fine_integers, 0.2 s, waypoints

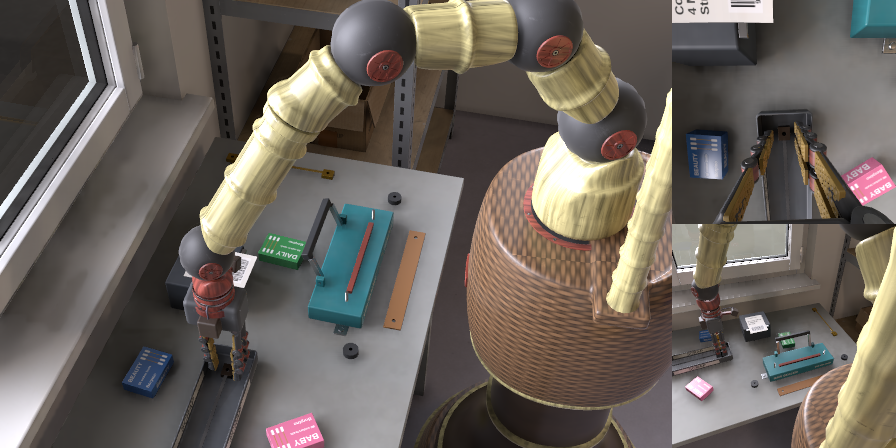R 591 245 787, 0 0 -100, -100 5 0, 34. Camera 233 1126 2098, 13 -68 -72, -99 -17 -1
59112,24544,78739,21629,-22730,-37,3446

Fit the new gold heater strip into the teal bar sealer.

58996,24174,81248,21319,-23001,-36,3445
